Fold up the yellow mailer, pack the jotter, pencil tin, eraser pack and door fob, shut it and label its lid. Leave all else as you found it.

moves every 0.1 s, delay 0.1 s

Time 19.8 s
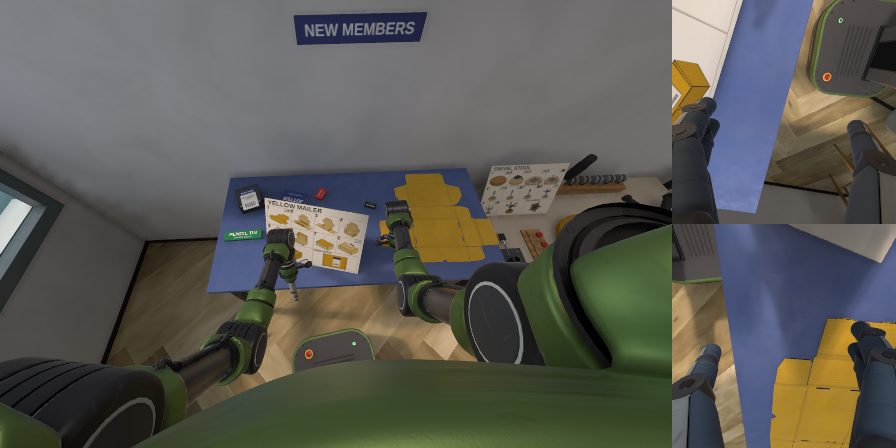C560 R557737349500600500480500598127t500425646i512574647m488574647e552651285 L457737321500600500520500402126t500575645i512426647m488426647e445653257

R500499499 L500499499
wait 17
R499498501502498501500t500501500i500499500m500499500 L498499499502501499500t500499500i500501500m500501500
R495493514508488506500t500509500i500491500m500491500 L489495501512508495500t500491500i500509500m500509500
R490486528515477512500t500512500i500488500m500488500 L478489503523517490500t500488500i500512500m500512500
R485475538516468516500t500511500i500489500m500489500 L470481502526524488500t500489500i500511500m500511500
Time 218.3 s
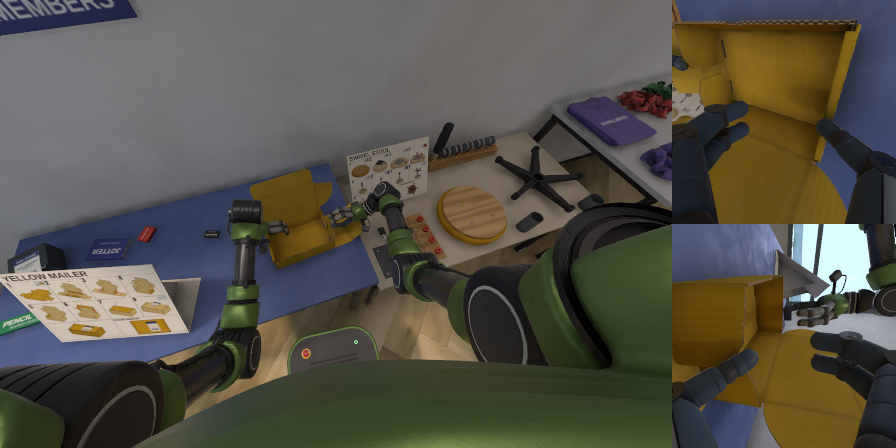C560 R494699364407512466493402483046t500469629i512531630m488532631e549647298 L444697350537589528415544471068t500542644i512457645m488458644e442654254

R494519495505502490500t500496502 Lt500512500
R495520494507502489500i500498500m500498500
R495519493507502486500t500487505 Lt500513500
R494517493507503483500t500482508i500498500m500498500
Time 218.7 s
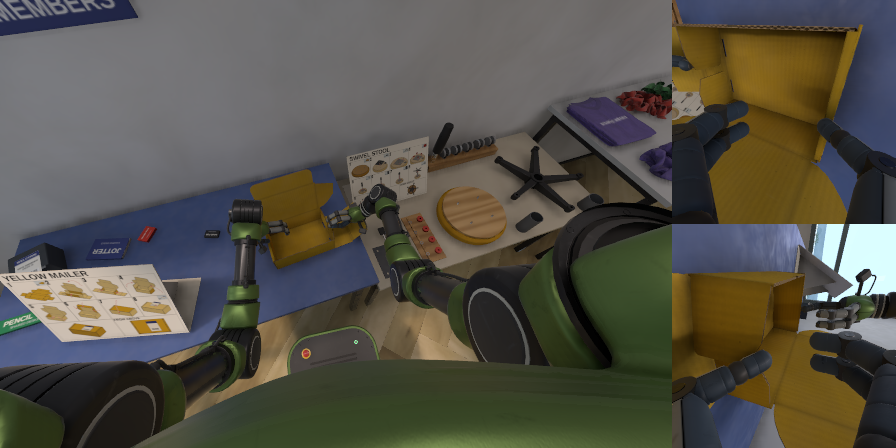C560 R492704364408526470481405475032t500482624i512530630m488531631e548649294 L444697350537588529415545472068t500543643i512457645m488458644e442654255

R494516493506504481500t500477510
R494515493506504480500t500473511i500498500m500498500
R495516493506504480500t500469511i500499500
R495516493505504480500t500467512i500498500m500498500
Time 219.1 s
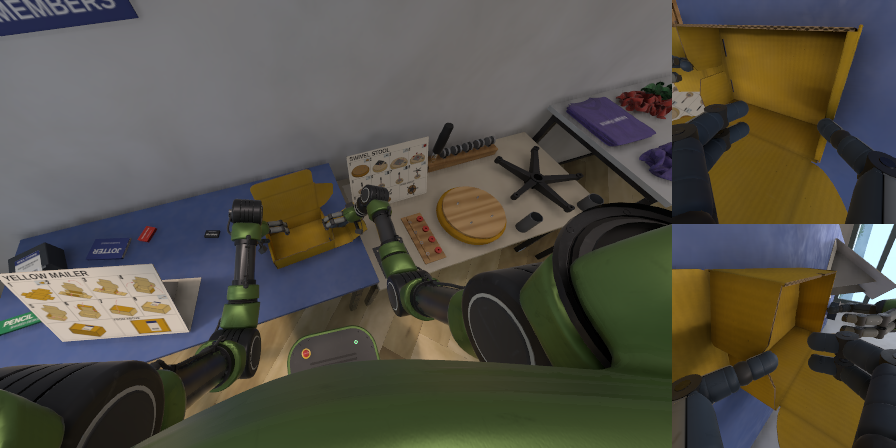C560 R490706364417552479456417465026t500486622i512528630m488529631e545651286 L444697351537588529415545472069t500543643i512457645m488458644e442654255

R496517493505505481500t500464512i500499500 Lt500513500
R496518493505505481500t500463512i500498500m500497500
R497519492505504481500t500464510m500498500
R498520490504504481500t500481508i500497500m500497500
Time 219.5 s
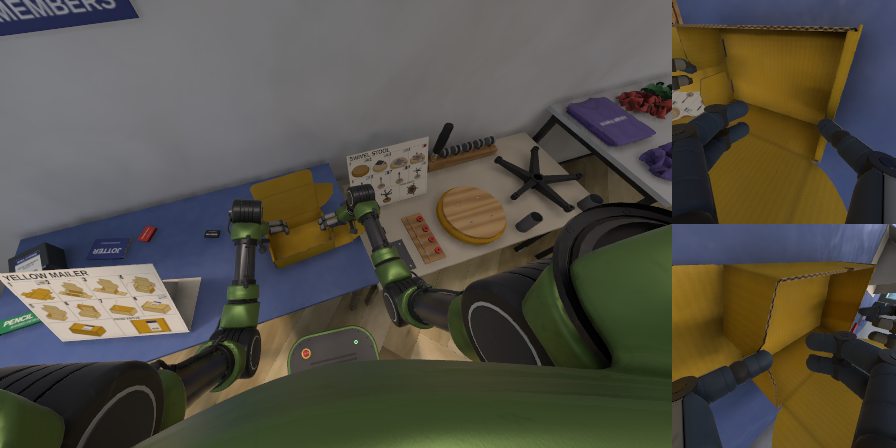C560 R490708364433574489435435461037t500473629i512527630m488527631e543653281 L444697351537588529415545472069t500543643i512457645m488458644e442654255

R496506500507504482500t500513496i500499499m500499499 Lt500513500
R498501501507504481500t500529491i500496498m500496498 Lt500514500
R498502500508504481500t500510496i500498500m500498500
R498503500508504480500t500501499i500500501m500500501
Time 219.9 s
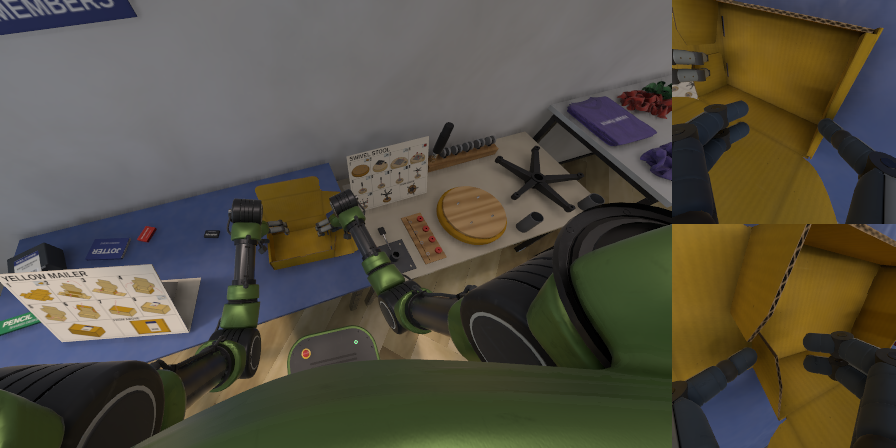C560 R489713363452588498420455461031t500476628i512524629m488524629e540652279 L444697350537589528415544471069t500544643i512457645m488458644e442654254

R499505500508504480500t500501500i500497500m500496500
R499505501508504480500t500508497i500494498m500494498
R499506500507504481500t500502501i500499501m500499501
R499507501507504482500t500502500i500498500m500498500
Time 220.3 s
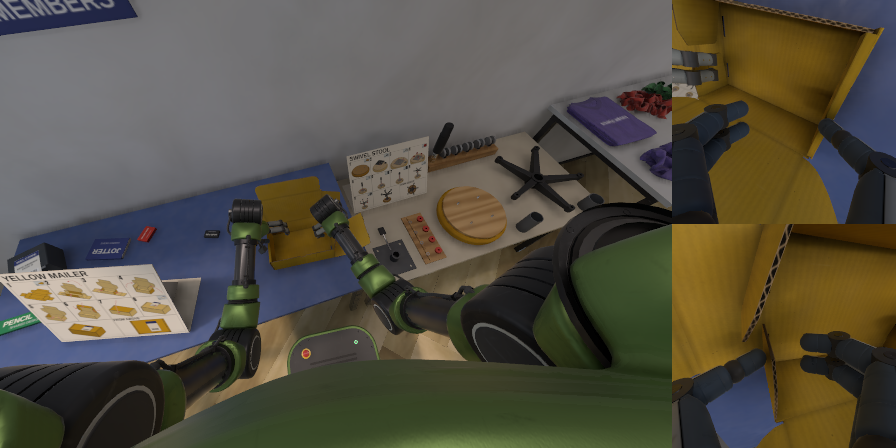C560 R490715363475596509410480462024t500479627i512520629m488520629e535652280 L445697350537588528415545472069t500544643i512457645m488458644e442654254

R500511500505502488500t500505498i500495499m500495499
R501514500503501495500t500509496i500493497m500492497 Lt500513501
R503511500503500503500t500503502i500496501m500496501
R504507501504499507500t500501503i500497502m500498502
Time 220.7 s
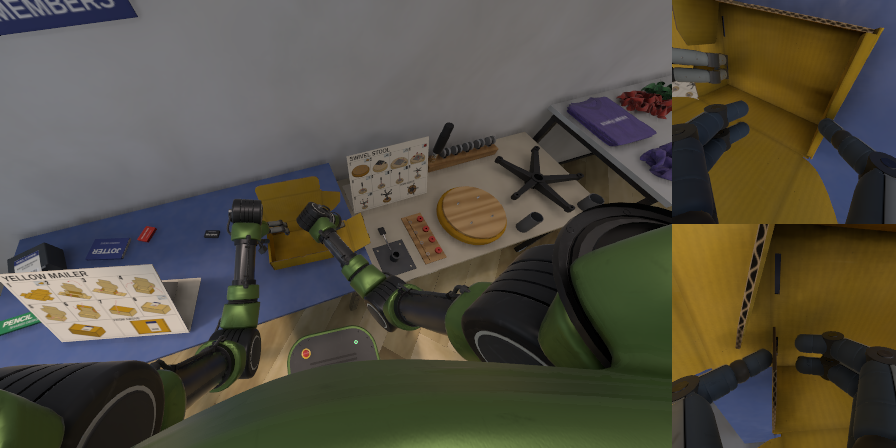C560 R490719363488598515407494463014t500484626i512516628m488515628e534651281 L445697350537588528415545471069t500543643i512457645m488458644e442654254

R504503501505498510500t500497503i500502502m500502502
R504502501506498510500t500504498i500497499m500496499
R503501501507498509500t500502500i500497500m500497500
R502500501508499508500t500504501i500496500m500496500 Lt500513500
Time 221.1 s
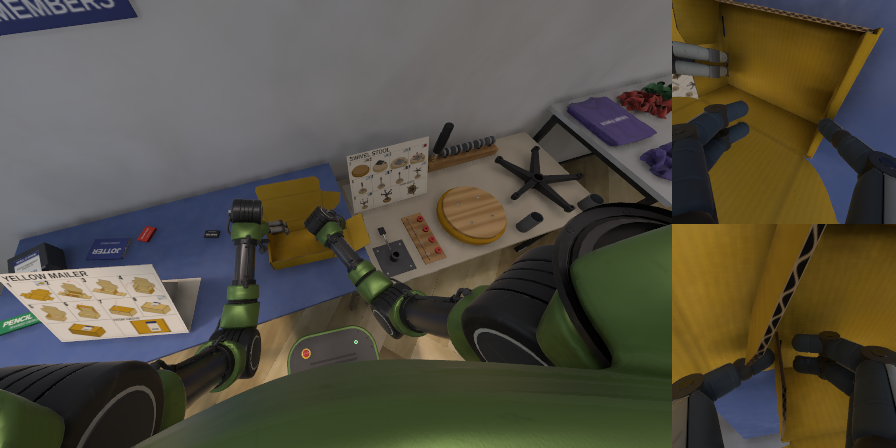C560 R491720364477595521409486461013t500485628i512514630m488513630e539653275 L444697350537589528415544471069t500544644i512457645m488458644e442654254

R501499500508499507500i500496501
R500498500508499507500t500500501i500500501m500499500
R500498500505498508500t500506496i500495498m500495498
R500498500501496511500t500502500i500499500m500499500
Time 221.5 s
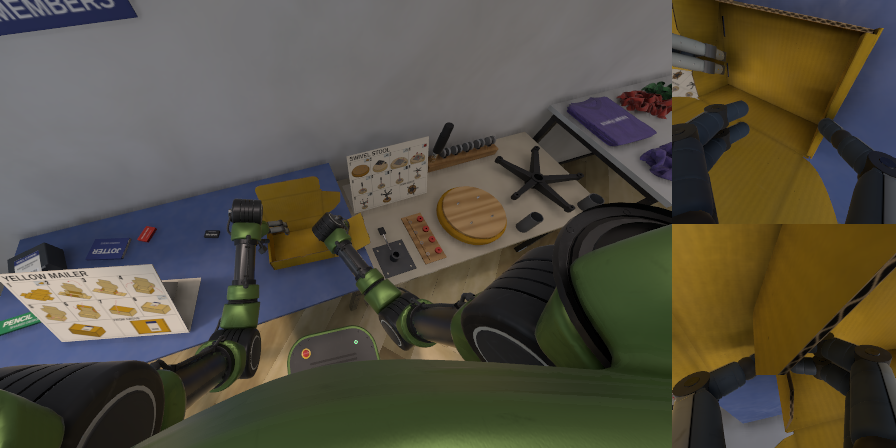C560 R492720365468590529411482458008t500487629i512511631m488511630e543654270 L444697350537589528415544472069t500544644i512457645m488458644e442654255

R501498500498494512500t500504498i500497498m500498499
R501498500497494513500t500499502i500501501m500502501
R501498500496494513500i500501501
R500499500495494513500t500498502
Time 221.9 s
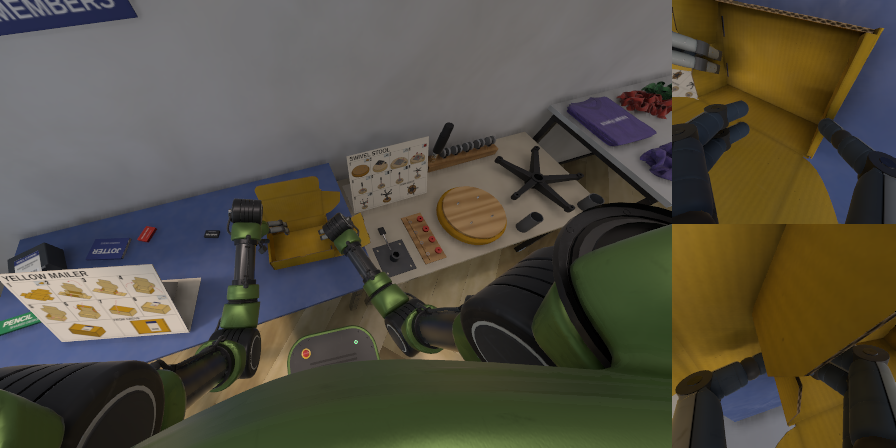C560 R492719365455586526417470454003t500490628i512510630m488509629e545655268 L444697350537589528415544471069t500544643i512457645m488458644e442654255

R500499500495494512500
R500499500496494511500
R500499500497496508500
R500499500
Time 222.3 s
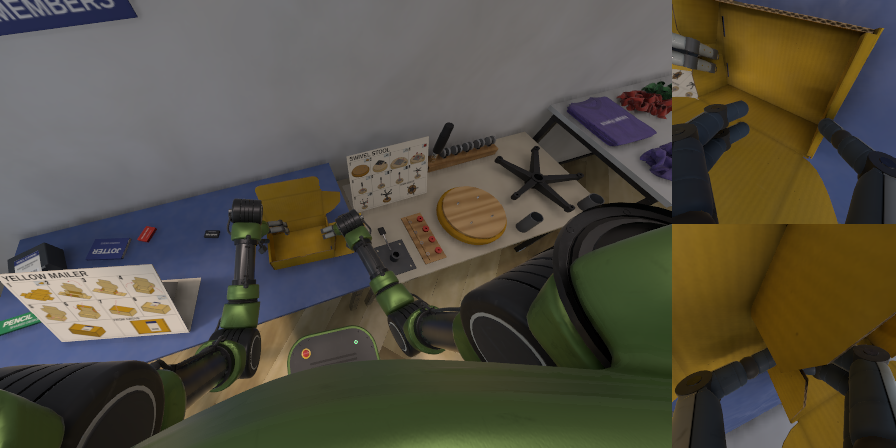C560 R492719364441579517426455450006t500488630i512511631m488510630e546655268 L444697350537589528415544471069t500544643i512457645m488458644e442654255

hold
Ri500500499
Rt500501500
R500500500501500499500
R500501499502503494500
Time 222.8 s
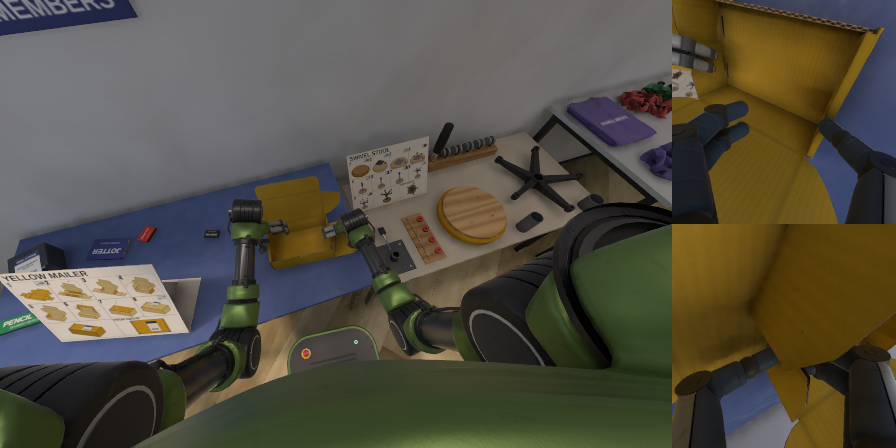C560 R492718364438577515429452449006t500488630i512511631m488510630e547655268 L444697350537589528415544471069t500544643i512457645m488458644e442654255

R499502499504506489500
R498502499506507485500i500499500
R498501499506507484500t500500499 Lt500512499
R499500500504505489500
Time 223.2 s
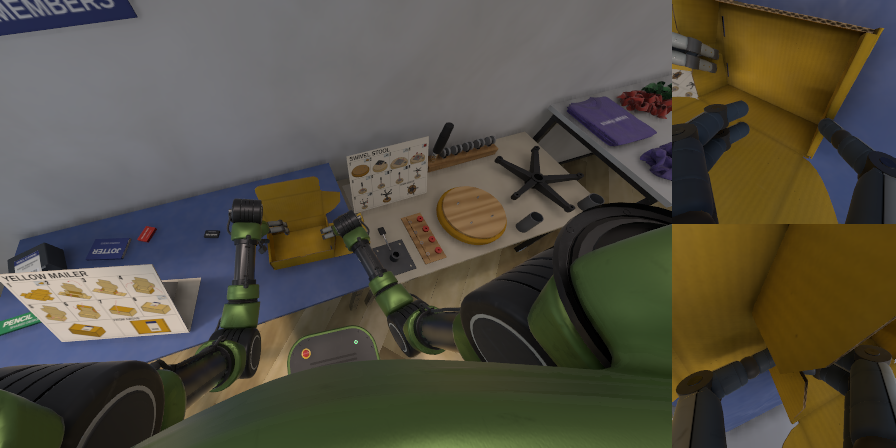C560 R492719364447582521421462452006t500488630i512511630m488510630e546655268 L444697350537589528415544471069t500544643i512457645m488458644e442654255

R500500500502503495500
hold
hold
Lt500513501
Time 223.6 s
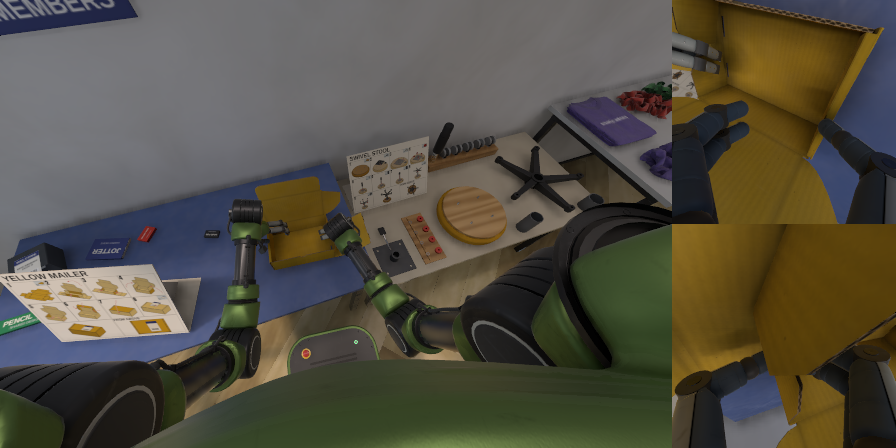C560 R492719365457586527416472454005t500488629i512510630m488510630e545655268 L445697350537589528415545471069t500543642i512457645m488458644e442654254

L500506497500501498500
L500503497500505498500
L500500496500509498500t500512501
L501496496501512498500
L500495496501513499500t500503501i500501500m500501500
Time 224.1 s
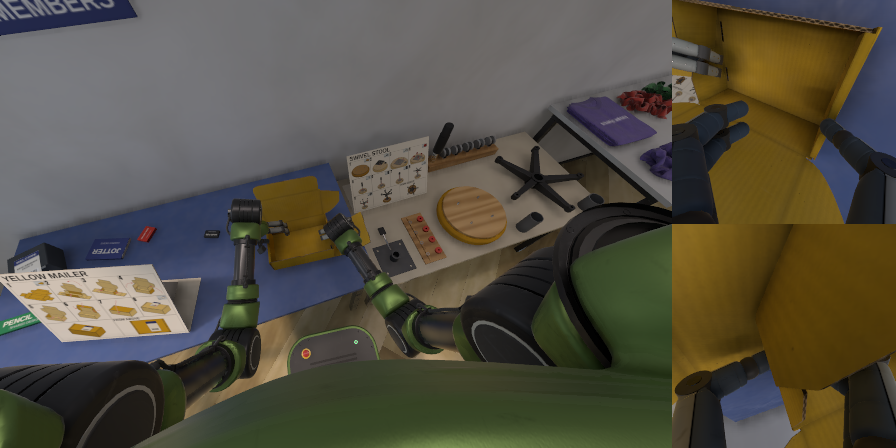C560 R492719365456586527416471454005t500488629i512510630m488510630e545655268 L445696350539588526414545476072t500546643i512457645m488458644e442654254

L492501495500508505500t500492500i500504500m500504500
L484508494500503511500t500482499i500507500m500507500
L480514492500499516500t500478497i500512499m500511499
L481516493500498516500t500496493i500502493m500502493
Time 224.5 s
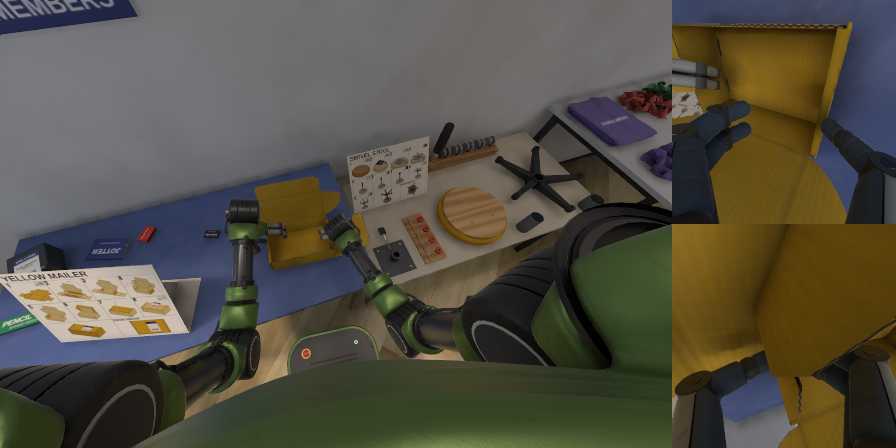C560 R492719364456586527416472454005t500488629i512510630m488510630e546655267 L441698347534591522409538485061t500539644i512462645m488462644e443654252

L487515495500498513500t500502493m500499493
L494515498500498510500t500505493i500497493m500498493
L500515499500498508500t500500497i500499498m500499499
Rt500495500i500505500m500505500 L501515500500499507500t500496499i500503499m500503499
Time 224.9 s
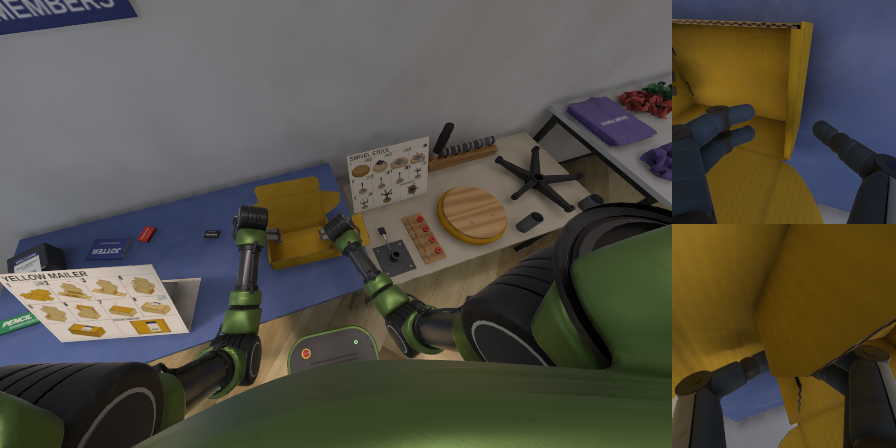C560 R492719364456586527416472454005t500488629i512510630m488510630e546655268 L437703346520595522405524483056t500537636i512464638m488464637e443654251

Rt500487500i500513500m500513500 L502515500500499507500t500497496i500503496m500502496
Rt500481500i500519500m500519500 L502514500500499507500t500497494i500504493m500503493
L502514500500499507500t500498495m500503495
Rt500491500 L501514500500499506500t500497497i500503497m500504497
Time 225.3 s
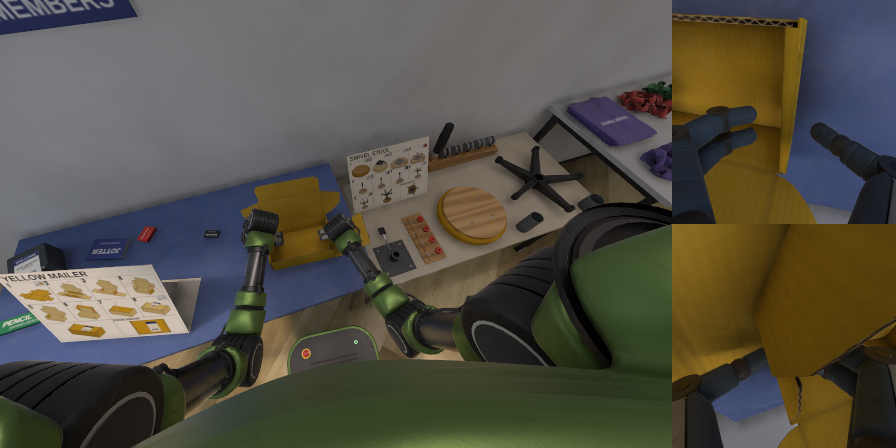C560 R492719364456586527416472454027t500477629i512521631m488521630e546655267 L437708346511597522403516482049t500533632i512468633m488467633e444654251

Ri500504500 L500511500500499505500t500496499i500504499m500504499
L500507500500499504500t500495500i500505500m500505500
L501504499499499503500t500495500i500505500m500505500
L500503499t500495500i500505500m500505500
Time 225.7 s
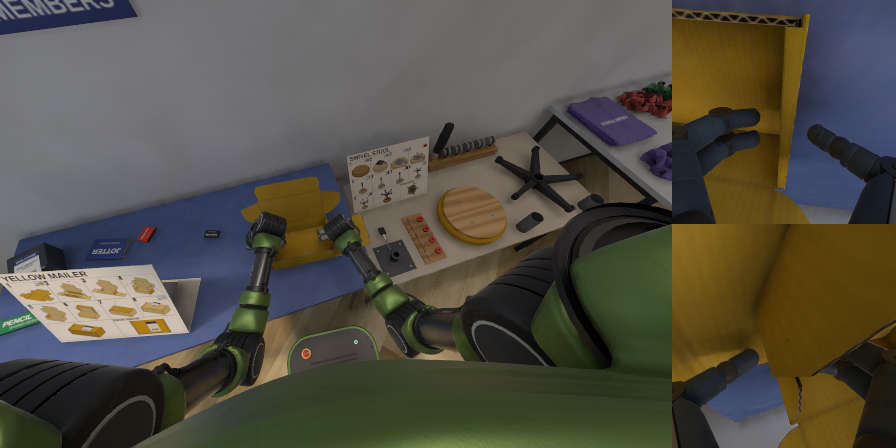C560 R492719364456586527416472454045t500469629i512530631m488530630e546655267 L437713347505597522402509480041t500529629i512472630m488472630e445654252

L500503499500499502500t500495500i500505500m500505500
L500504499500499502500t500495500i500505500m500505500
L500503499t500495500i500505500m500505500
L500502499500500502500t500498500i500502500m500502500
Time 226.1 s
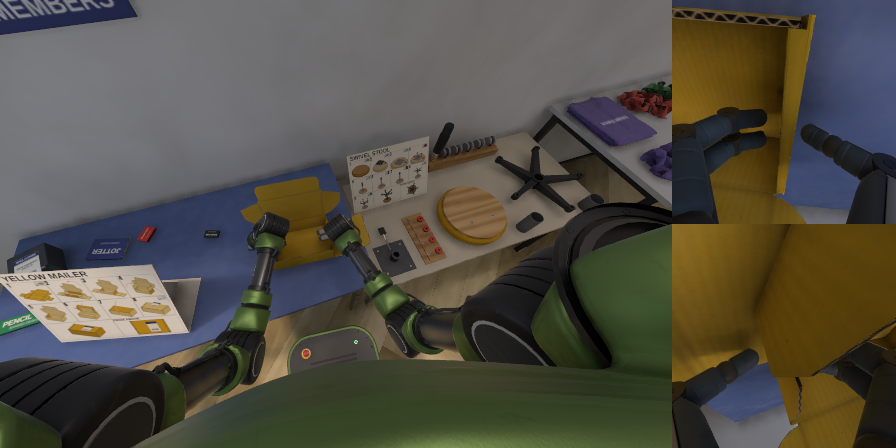C560 R492719364456586527416472454045t500468629i512530631m488530630e546655267 L437714347501598522402506479027t500522629i512478630m488478630e445654252

L500501500500500501500t500496498i500503499m500503499
Lt500498500i500502500m500502500
Lt500496498i500503499m500503499
Lt500498501i500502501m500502501
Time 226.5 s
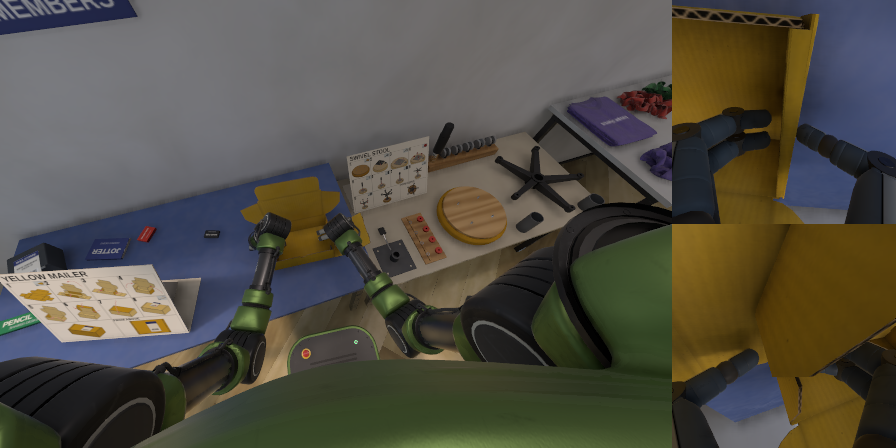C560 R492719364456586527416472454045t500468629i512530631m488530630e546655267 L437715347500598521402505479021t500519628i512481630m488481630e445654253

L500500499t500499500i500501500m500501500
Lt500495497i500505498m500504498
Lt500499500i500501500m500501500
Lt500495498i500504499m500504499
Lt500492496i500506498m500507498
